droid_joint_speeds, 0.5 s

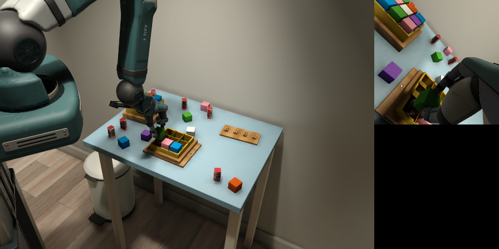R joints -26 61 133 -52 -11, 402 176 94, 8 -9 -99, 82 57 2, 14, tips 15 26 124, 15 67 125, 7 43 68. Torso joints 816. Base. Camera 103 -634 743, 36 72 -59, 90 -44 2

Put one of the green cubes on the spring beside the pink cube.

[0.01, 0.07, -0.04, -0.02, 0.04, 1.00, 0.000, 0.000, 0.000, 0.000, 0.000, 0.000, 0.000, 0.000, 0.000, 0.000, 0.000, 0.000, 0.000]
